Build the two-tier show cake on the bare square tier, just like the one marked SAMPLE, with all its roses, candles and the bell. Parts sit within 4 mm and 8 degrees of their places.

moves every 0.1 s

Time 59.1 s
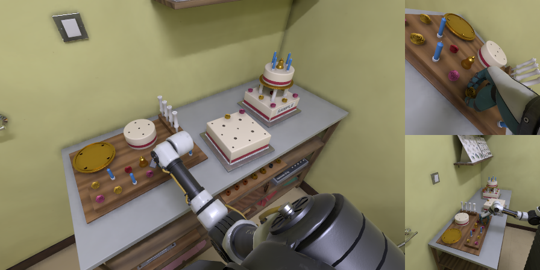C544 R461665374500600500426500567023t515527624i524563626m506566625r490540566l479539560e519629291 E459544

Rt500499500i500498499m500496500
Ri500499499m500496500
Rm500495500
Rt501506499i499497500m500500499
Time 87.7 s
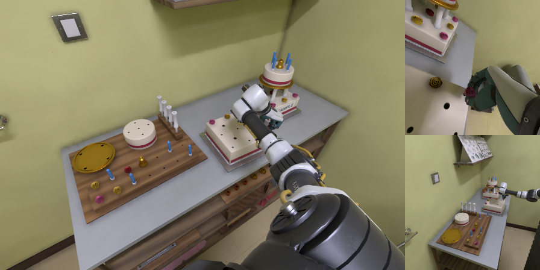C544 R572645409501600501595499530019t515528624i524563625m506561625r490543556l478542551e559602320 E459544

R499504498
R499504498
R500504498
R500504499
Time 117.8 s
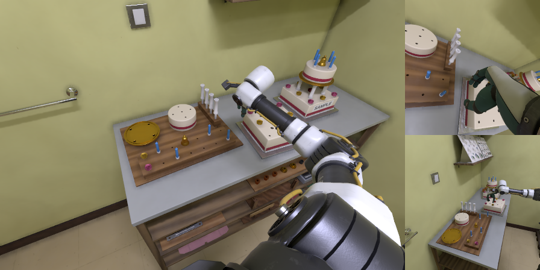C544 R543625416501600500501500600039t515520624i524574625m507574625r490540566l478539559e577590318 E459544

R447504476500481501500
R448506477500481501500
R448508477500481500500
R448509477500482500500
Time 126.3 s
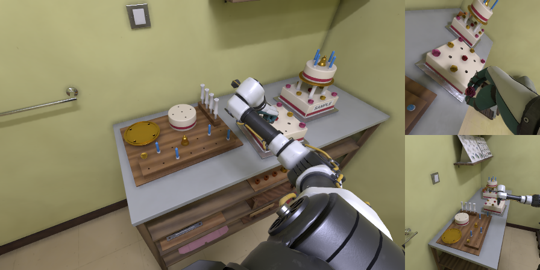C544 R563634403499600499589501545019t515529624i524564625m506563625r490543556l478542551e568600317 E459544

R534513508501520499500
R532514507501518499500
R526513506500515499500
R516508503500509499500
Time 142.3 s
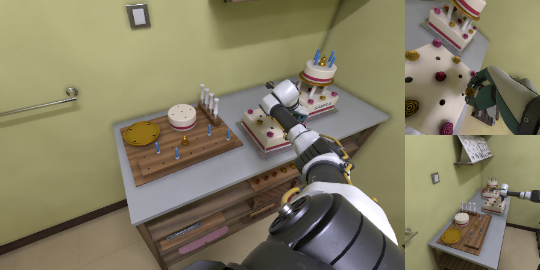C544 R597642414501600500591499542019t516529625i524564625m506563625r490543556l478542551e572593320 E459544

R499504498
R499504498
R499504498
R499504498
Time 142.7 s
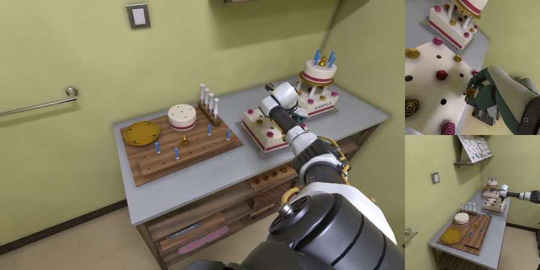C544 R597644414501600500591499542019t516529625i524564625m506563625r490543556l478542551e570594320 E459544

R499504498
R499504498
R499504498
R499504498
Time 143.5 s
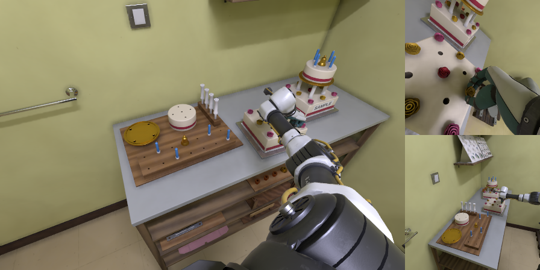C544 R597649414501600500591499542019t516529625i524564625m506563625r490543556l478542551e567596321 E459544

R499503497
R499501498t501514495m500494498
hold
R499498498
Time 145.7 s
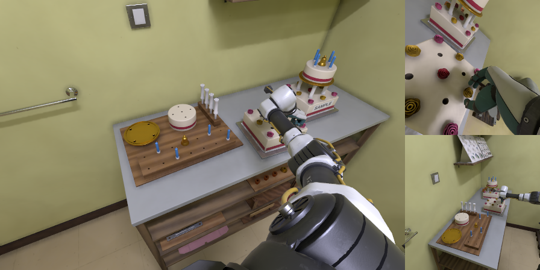C544 R597647414501600500591499542035t515521624i524572626m506572625r490541564l479539558e569594320 E459544

R490458503500497500500l500500501
R482456508500494500500l500500501
R473461514501492500500
R464470519501490500500
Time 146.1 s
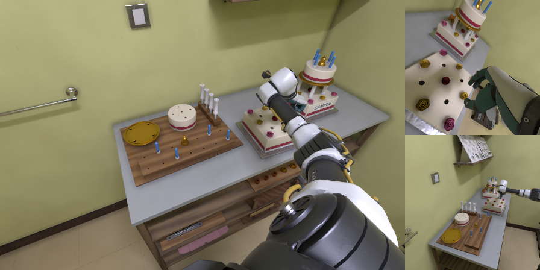C544 R592631417501600501588499547035t515522624i524572626m506572625r490541566l479539559e570590323 E459544

R461484521500488499500
R463495520500489499500
R474501513501492499500
hold
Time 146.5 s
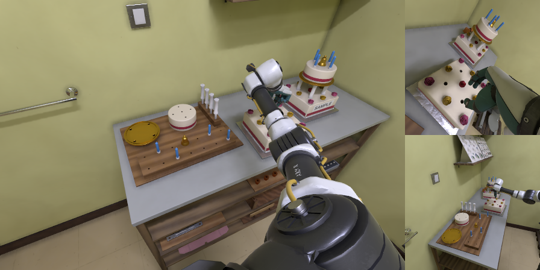C544 R577626426502600501579498561035t515522624i524572626m506572625r490541566l479539559e557591328 E459544

hold
hold
hold
hold
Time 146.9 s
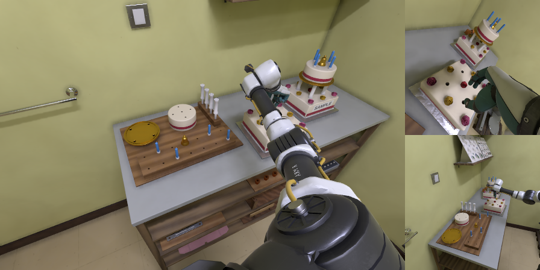C544 R577626426502600502579497561035t515522624i524572626m506572625r490541566l479539559e556592329 E459544

hold
B500498502
B499493508
B499487515
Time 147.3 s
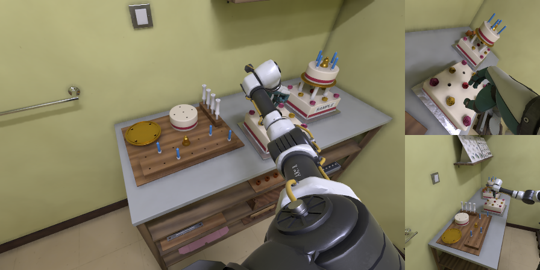C544 R577626426502600503579497561035t515522624i524572626m506572625r490541566l479539559e557592328 E459544

B499482522
R501500500 B498476528
B498471535
B498467540
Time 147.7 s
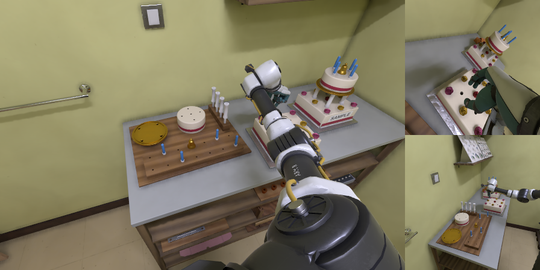C544 R577626427502600502579497561035t515522624i524572626m506572625r490541566l479539559e556591329 E459544

B498463544
B498460547
B498458550
B498457552
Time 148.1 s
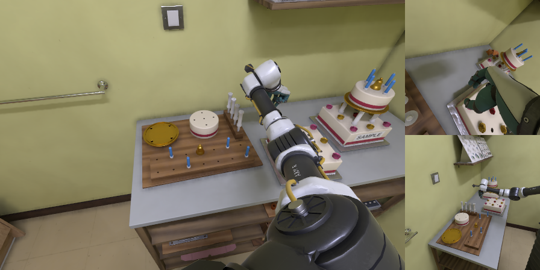C544 R577626426502600502579497561035t515522624i524572626m506572625r490541566l479539559e556592326 E459544

B498456553
B498457551
B498458550
B498461547
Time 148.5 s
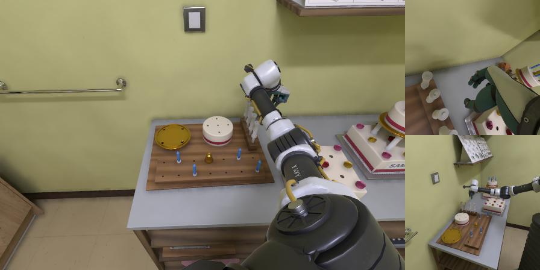C544 R576626426502600502579497561035t515522624i524572626m506572625r490541566l479539559e556592326 E459544

B498463544
B498468539
B498472534
B498477528
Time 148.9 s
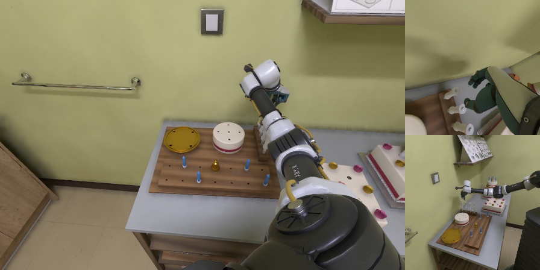C545 R576626426502600502579497561035t515522624i524572626m506572625r490541566l479539559e556592326 E459544

B499482521
B499488515
B499494507
hold
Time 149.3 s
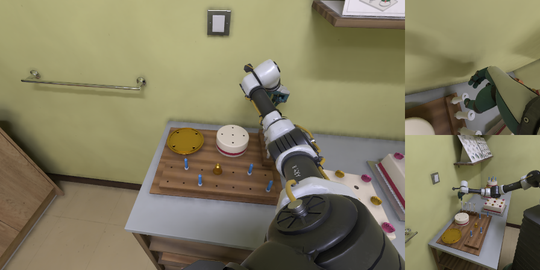C545 R576626426502600502579497561035t515522624i524572626m506572625r490541566l479539559e556592327 E459544

hold
hold
hold
hold
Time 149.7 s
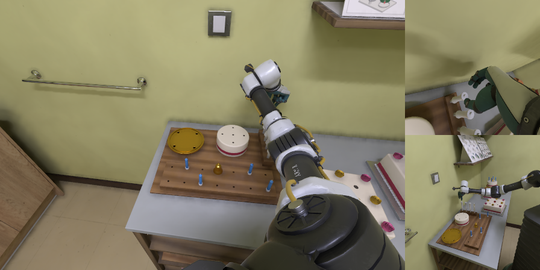C544 R577626426502600502579497561035t515522624i524572626m506572625r490541566l479539559e557592329 E459544

hold
hold
hold
R500507496
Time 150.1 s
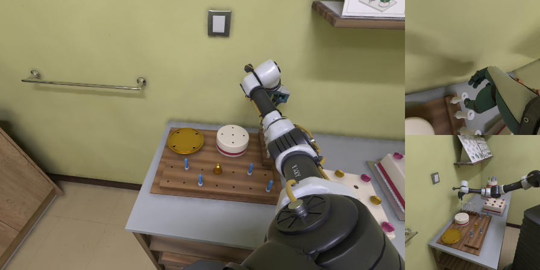C544 R577626426502600502579497561035t515522624i524572626m506572625r490541566l479539559e556592328 E459544

R502517495
R502525495
R501526496
R499523498
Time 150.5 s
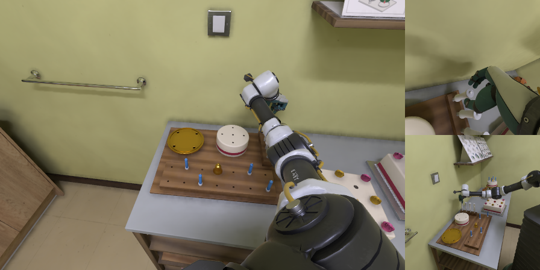C544 R577637425502600502579497561035t515522624i524572626m506572625r490541566l479539559e556595327 E459544

R499518498500501499500
R499514498
R499512498
R500506498
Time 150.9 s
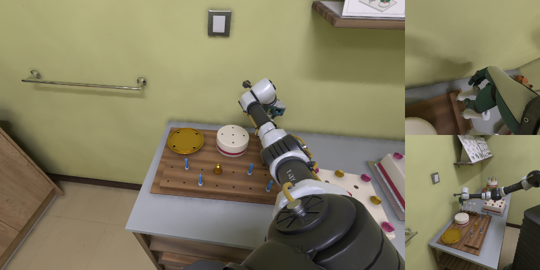C544 R577643425503600502579497561035t515522624i524572626m506572625r490541566l479539559e553596327 E459544

hold
hold
R499498497t500504500i500494500m500495500
hold
Rt500504500i500494500m500495500
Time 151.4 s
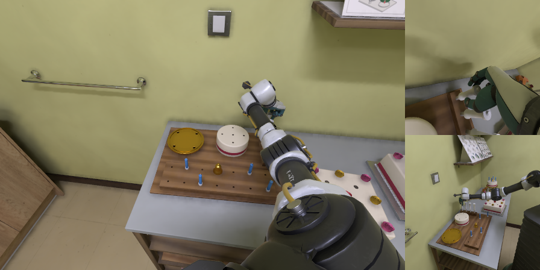C544 R577644425503600502579497561028t516525624i524567626m506568625r490541566l479539559e553597327 E459544

Rt499504500i500494500m500495500
Ri500494500m500495500
Rt500503500i500494500m500495500
Rt500504500i499494500m500494500
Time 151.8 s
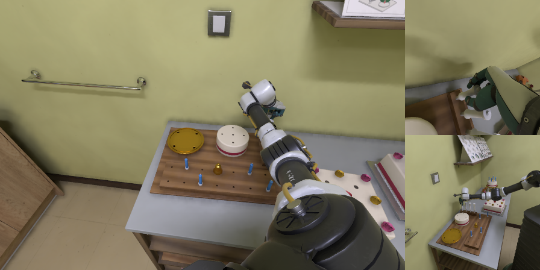C544 R577644425503600502579497561018t515529624i524560626m506562626r490541566l479539559e553597327 E459544

Rt500504500i499494500m500495500
Rt500504500i500494499m500494499
Rt500501500i500498499m500499499
R500498498t501510497i499495498m500496498r500500499
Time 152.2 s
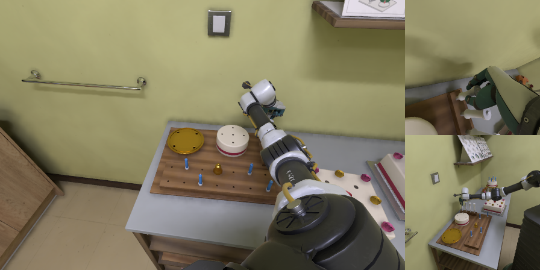C544 R577644425503600502579497561012t515530625i524556626m506558625r490541566l479539559e553596327 E459544

Rt502520493i498491496m499492496r500500497l501501498
R500496498t503526490i497487495m499488495
R499488498r500500497l501501497
R500477498i497487495m500488494r500500497
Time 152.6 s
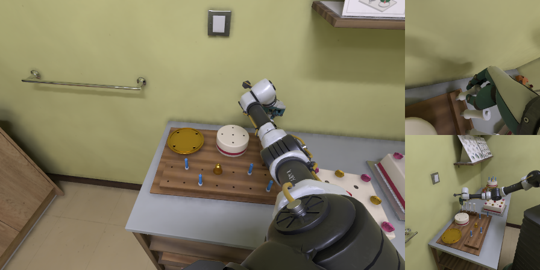C544 R577643425503600502579497561009t515533624i524556625m506557625r490541563l479540557e553596327 E459544

R500463497l500500498
R499452496500501500500r500500497l500500498
R497445495500503500500
R497442495500505500500r500501497l500501498
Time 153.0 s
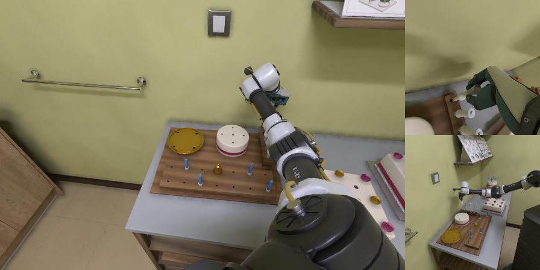C544 R577626425503600502581496559008t515533624i525555625m507557625r490541560l479540554e557592328 E459544

R496446494500506500500
R496453494500506501500r500501497l500501498
R497471495499504500500
R499487497500502500500
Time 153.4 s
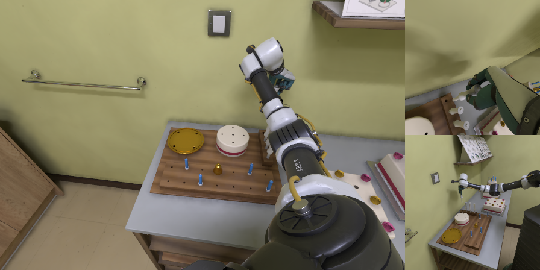C544 R576608423503600502585497553008t515533624i525555625m507557625r490542557l478541552e556586331 E459544

Rr499501499l500501499
R500499498500500500500
hold
hold
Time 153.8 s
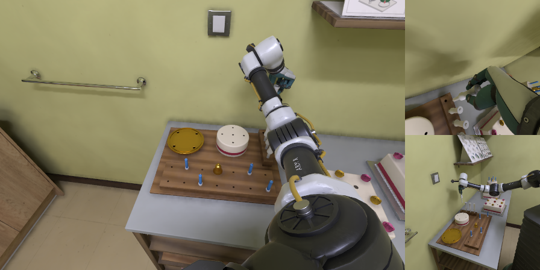C544 R575608423503600502585497553008t515533624i525555625m507557625r490542556l478542551e555586331 E459544

B498501496
B494505485
B488510470
B481514455
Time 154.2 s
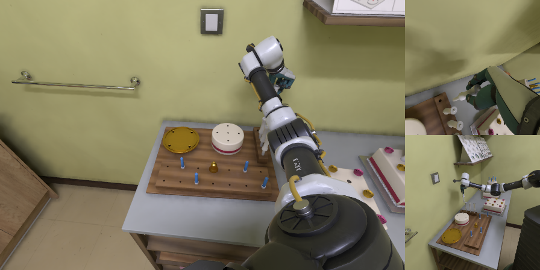C545 R575608422503600501585497553008t515533624i525555625m507557625r489542556l478542551e556586329 E459544

B476518442
B474521434
B472523431
B473522433
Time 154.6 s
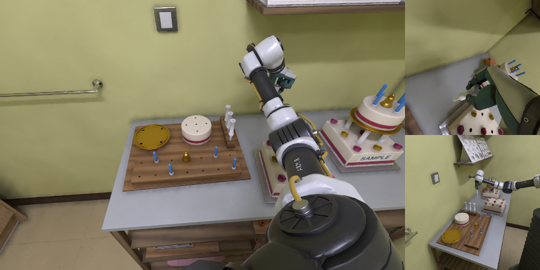C544 R575607423503600502585497553008t515533624i525555625m507557625r489542556l478542551e555586331 E459544

B475520437
B479517447
B483513459
B490508475
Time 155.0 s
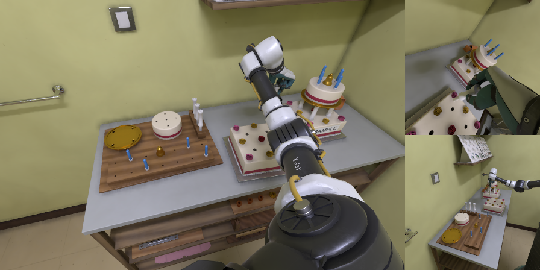C544 R575607424503600502585497553008t515533624i525555625m507557625r489542556l478542551e555586333 E459544

B496503490
hold
hold
hold
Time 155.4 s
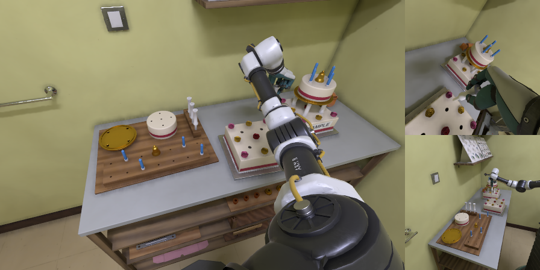C544 R575608424503600502585497553008t515533624i525555625m507557625r489542556l478542551e555586332 E459544

hold
Rt504524491i496487495r500501500
hold
hold
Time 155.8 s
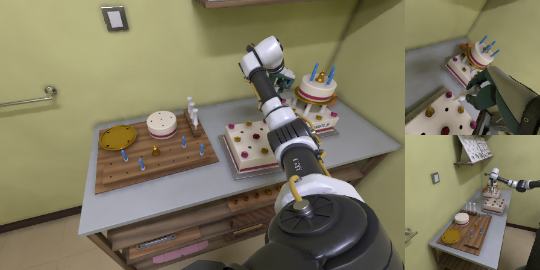C544 R575607423503600502585497553009t516533624i524555626m507557625r490543556l478542551e555586332 E459544

hold
R495503494
R491508489
R490515486
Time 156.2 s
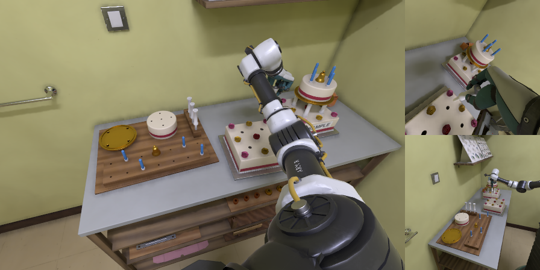C544 R574610421503600502585497553009t516533624i524556626m507557625r490543556l478542551e557588330 E459544

R490520487
R492522489
R494519492
R497510495
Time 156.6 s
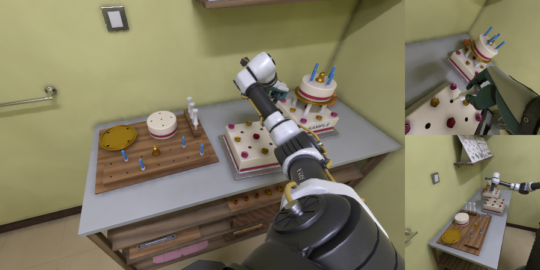C544 R571617418503600502585496552009t516533624i524556626m507557625r490543556l478542551e561593326 E459544

hold
hold
R500498499
hold
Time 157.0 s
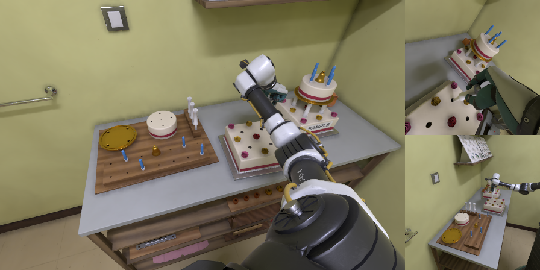C544 R570619418503600502585497553009t516533624i524556626m507557625r490543556l478542551e561594325 E459544

Rt502524491i497486494
hold
hold
R500499498
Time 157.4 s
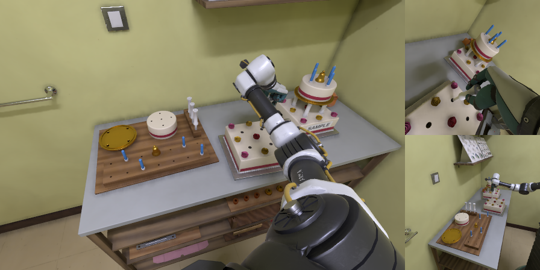C544 R570620418503600502585497553008t516533624i525555626m507557625r490543556l478542551e561594325 E459544

R501501498501500499500
R501503498
R500504498
R499505498
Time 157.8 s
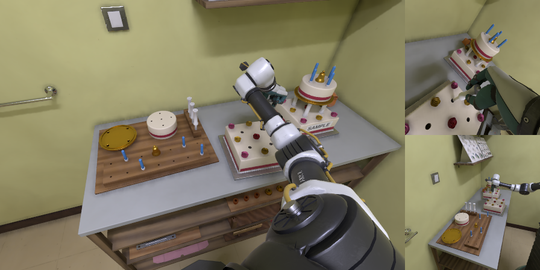C544 R571621418504600503585495553008t516533624i525555626m507557625r490543556l478542551e561594325 E459544

R499506498
R500509498
R500512499
R500517499
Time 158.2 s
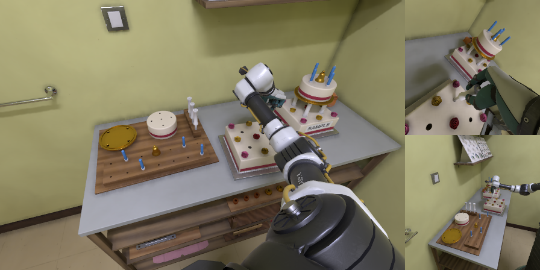C544 R571627418504600502585496553008t516533624i525555626m507557625r490543556l478542551e561596324 E459544

R499520498
R499521498
R500520498
R500516498
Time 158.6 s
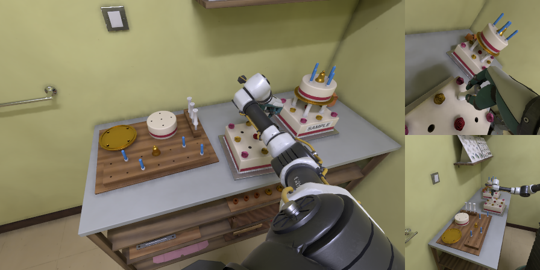C544 R571636417504600502585496553008t516533624i525555626m507557625r490543556l478542551e559599322 E459544

R500513498
R499509498
R499506499
hold
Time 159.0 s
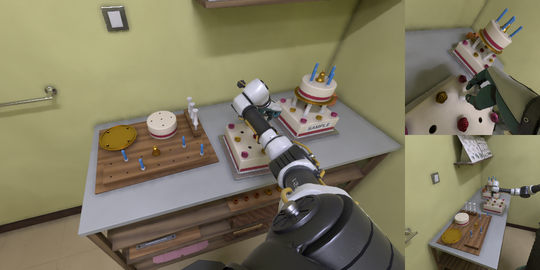C544 R571640418504600503585495553008t516533624i525555625m507557625r490543556l478542551e558601322 E459544

R500499498
R500499498
hold
hold
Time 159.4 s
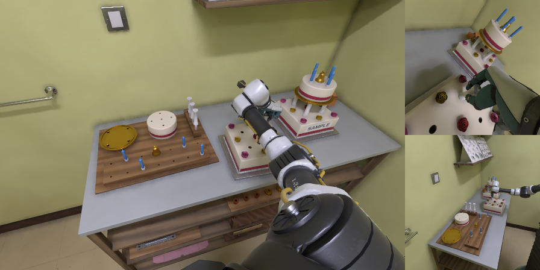C544 R571640418504600503585495553008t516533624i525555625m507557625r490543556l478542551e558601322 E459544

Rt501513496i497493497m499494497
Rt500501500i500499500m500499500
Rt500498500i500502500m500502500
Rt500496500i501504500m500504500
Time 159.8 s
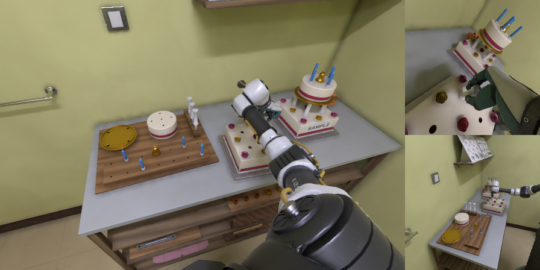C544 R571640418504600503585496553012t516530624i525556626m507558625r490543556l478542551e558601322 E459544

Rt500491500i501513500m500512500r500499502l500499501
Rt499486500i499519500m500516500r500500504l501498505
Rt499493500i499513500m500511500r500499504l500499503
Rt499498500i498505500m500504500l501499505
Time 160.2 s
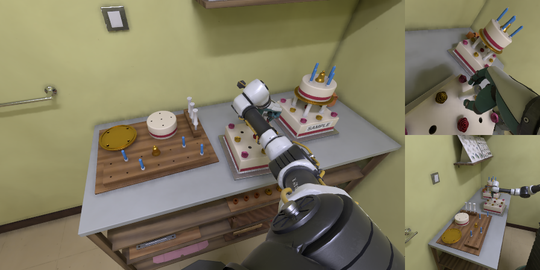C544 R571640417504600502585496553039t515519624i525573626m507573625r490543560l478540555e558601322 E459544

Rt500502500r500497504l501499504
Rr500498504
R500493499r500499504l500499502
R500485499l500500501
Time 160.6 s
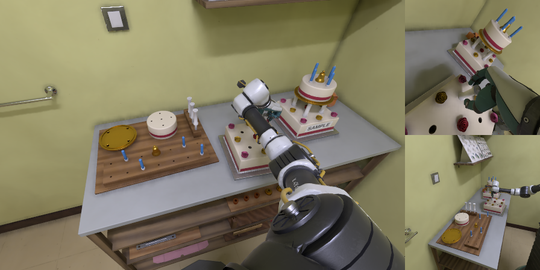C544 R571639418504600502585496553036t515521624i524572626m507572625r490540564l479539559e558601322 E459544

R500474498r500500502l500500501
R499463498
R498454498t500501500i500499500m500499500
R496448499500499500500
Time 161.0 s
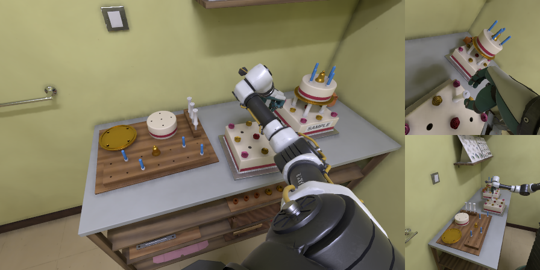C544 R570624418504600503585495553035t515521624i524572626m507572625r490540566l478539560e561596324 E459544

R487454501500496500500
R473466504500491500500
R462488506499488501500
R458511506499487501500
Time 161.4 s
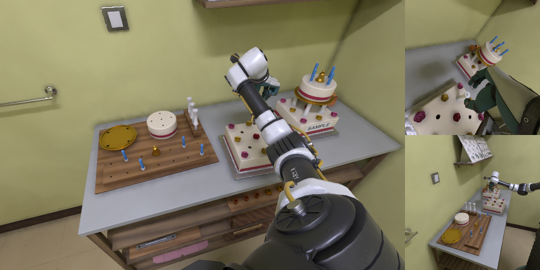C544 R561613419503600503579496561035t515522624i524571626m507571625r490540566l478539560e556594327 E459544

R463528505499489500500
R471534504500491500500
R481527502500494500500
R491513500
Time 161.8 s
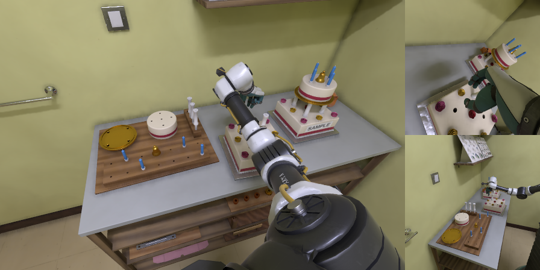C544 R549626422503600502570497571034t515522624i524571626m507571625r490540566l478539560e548600326 E459544

hold
hold
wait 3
R501498499
hold
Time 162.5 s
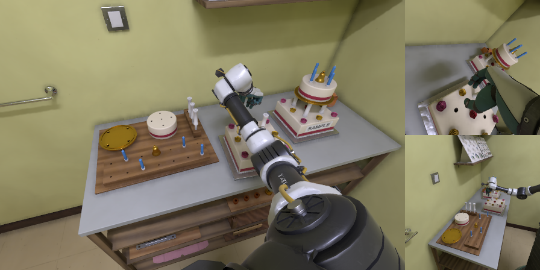C544 R549626422503600502570497571034t515522624i524571626m507571625r490540566l478539560e547600326 E459544

R501498498
hold
hold
hold
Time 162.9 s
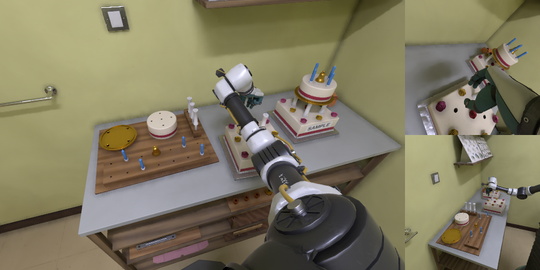C544 R549626422503600502570497571034t515522624i524571626m507571625r490540566l478539560e547600326 E459544

B503498504
B511494516
B521488532
B531483546
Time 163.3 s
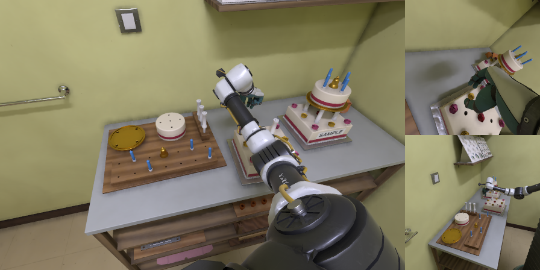C544 R549626423502600503570496571034t515522624i524571626m507571625r490540566l478539560e548600326 E459544

B537480555
B539479558
B537480555
B531483546
